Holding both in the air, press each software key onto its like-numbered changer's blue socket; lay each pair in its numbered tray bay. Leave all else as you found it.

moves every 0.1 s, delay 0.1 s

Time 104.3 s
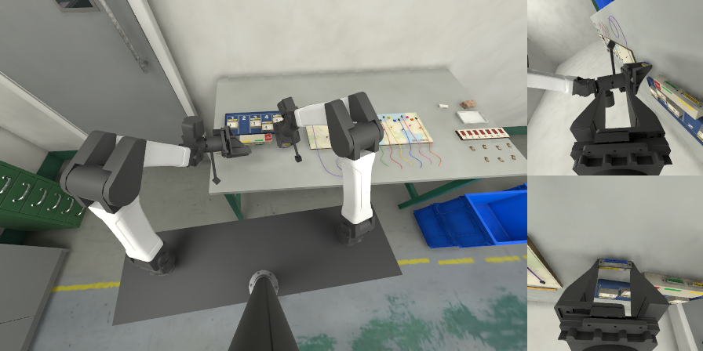C564 R529677376492590543402502479054 L490640342594523527469589534036

R500493502500500501490
R497483503502499501500
R491473496504493501500
R486466488507485502500
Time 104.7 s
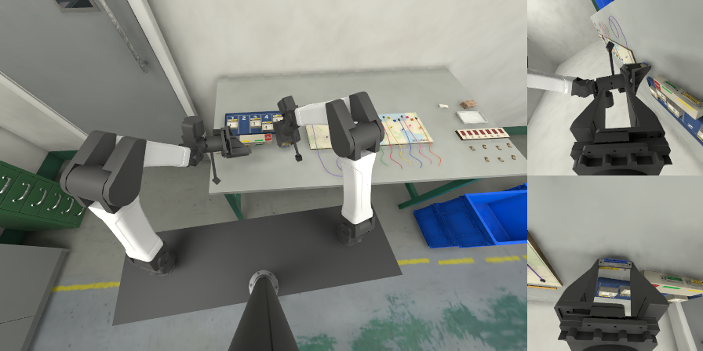C564 R528674376492590543402501478054 L490640342594523527469589534036

R476463476511473502500
R468464466516463502500
R464466460518456502500
R464469458519455502500
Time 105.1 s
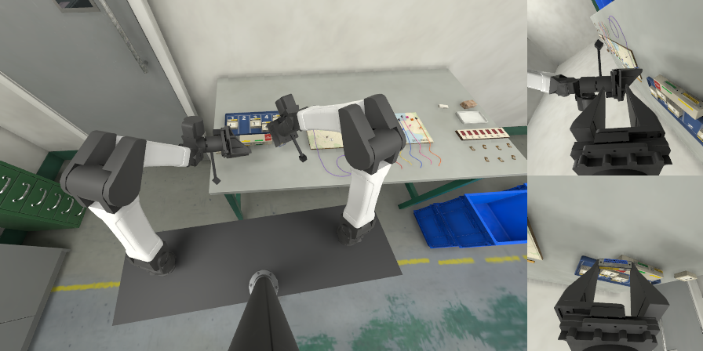C564 R520662368475583550414505448054 L490640342594523527469589534036

R465470458519455502500
R466470458518456502500
R465469457518456502500
R464467458519456503500
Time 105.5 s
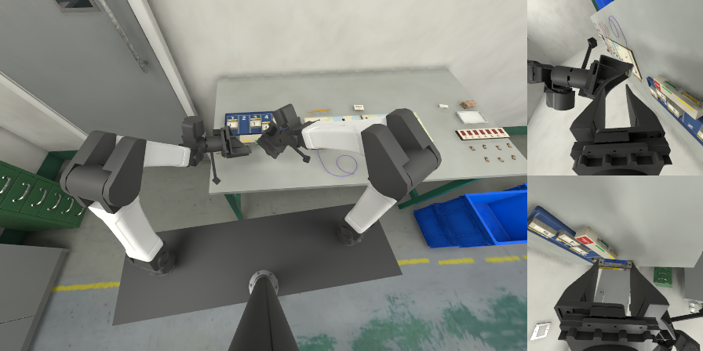C564 R508652354447572545452518414054 L490640342594523527469589534036

R465470465516464503500
R468474475512474502500
R476486486506486500500
R484495494502495499500
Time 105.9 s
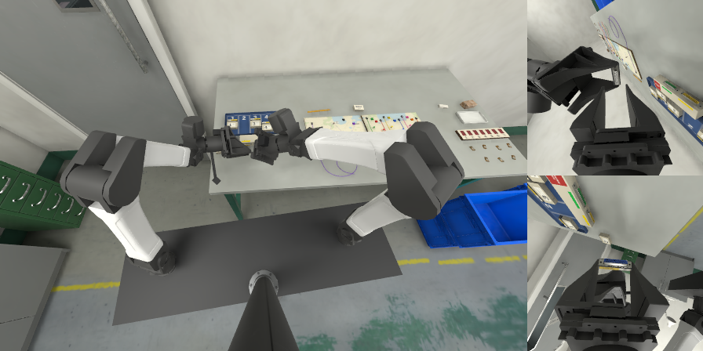C564 R496643343430564532487533407054 L490640342594523527469589534036

R490497499
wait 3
R498499501500500500500
hold
hold
